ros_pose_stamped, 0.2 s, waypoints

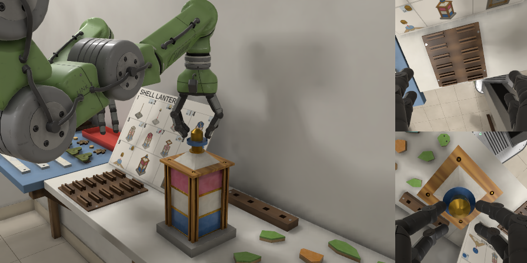R 503 77 273, 0 0 -100, -84 55 0, 39, tips 19 -27 146, 18 27 146, -18 27 146, -18 -27 146. L 359 402 224, 0 0 -100, 0 -100 0, 126, tips 18 74 147, 18 -74 147, -18 -74 147, -18 74 147. Base. Camera 79 -736 561, 44 84 -30, 89 -46 1
right_pose: {position: {x: 0.5030, y: 0.0772, z: 0.2726}, orientation: {x: 0.475, y: -0.880, z: 0.000, w: 0.000}}
right_gripper: {position: 0.0388}
right_thumb: {thumb_x: 0.0185, thumb_y: -0.0274, thumb_z: 0.1463}
right_index: {index_x: 0.0184, index_y: 0.0274, index_z: 0.1464}
right_middle: {middle_x: -0.0184, middle_y: 0.0271, middle_z: 0.1464}
right_ring: {ring_x: -0.0184, ring_y: -0.0269, ring_z: 0.1462}
left_pose: {position: {x: 0.3588, y: 0.4022, z: 0.2237}, orientation: {x: 1.000, y: 0.000, z: -0.001, w: 0.000}}
left_gripper: {position: 0.1261}
left_thumb: {thumb_x: 0.0184, thumb_y: 0.0740, thumb_z: 0.1466}
left_index: {index_x: 0.0184, index_y: -0.0741, index_z: 0.1465}
left_middle: {middle_x: -0.0184, middle_y: -0.0741, middle_z: 0.1465}
left_ring: {ring_x: -0.0184, ring_y: 0.0741, ring_z: 0.1465}
base: {forward: 0.0000, left: 0.0000, turn_left: 0.000}

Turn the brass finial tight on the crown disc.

right_pose: {position: {x: 0.4962, y: 0.0792, z: 0.2729}, orientation: {x: 0.667, y: -0.745, z: 0.000, w: 0.001}}
right_gripper: {position: 0.0390}
right_thumb: {thumb_x: 0.0185, thumb_y: -0.0275, thumb_z: 0.1462}
right_index: {index_x: 0.0184, index_y: 0.0275, index_z: 0.1463}
right_middle: {middle_x: -0.0184, middle_y: 0.0266, middle_z: 0.1464}
right_ring: {ring_x: -0.0184, ring_y: -0.0264, ring_z: 0.1462}
left_pose: {position: {x: 0.3587, y: 0.4022, z: 0.2235}, orientation: {x: 1.000, y: 0.000, z: -0.001, w: 0.000}}
